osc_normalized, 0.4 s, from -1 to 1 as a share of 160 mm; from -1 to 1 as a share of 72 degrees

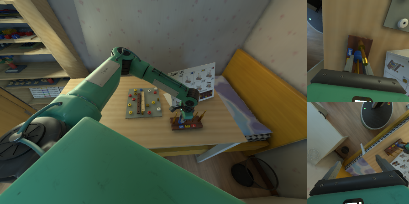R 375 -419 463, 0 0 -100, 0 100 0, 110. L 501 20 75, 0 1 -100, 85 53 0, 27. Base. Head 27 51. Camera 122 33 659, 56 29 -78, 45 -89 0

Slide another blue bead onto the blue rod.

[0.000, 0.000, 0.000, 0.000, 0.000, 0.000, -1.00, -0.003, 0.002, 0.000, 0.000, 0.000, 0.000, 0.33, 0.000, 0.000, 0.000, 0.000, 0.000]
